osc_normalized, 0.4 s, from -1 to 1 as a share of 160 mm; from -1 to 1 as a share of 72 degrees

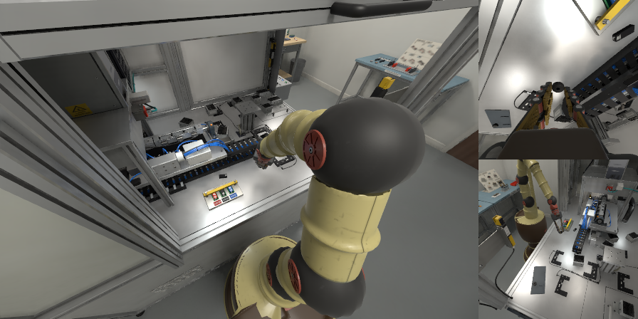R 490 -198 129, 39 -25 -89, 72 68 13, 27. Base. Camera 45 155 799, 59 -29 -75, -44 -90 0

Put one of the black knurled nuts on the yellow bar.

[0.010, 0.586, -0.020, -0.054, 0.047, 0.090, 1.00, 0.000, 0.000, 0.000]
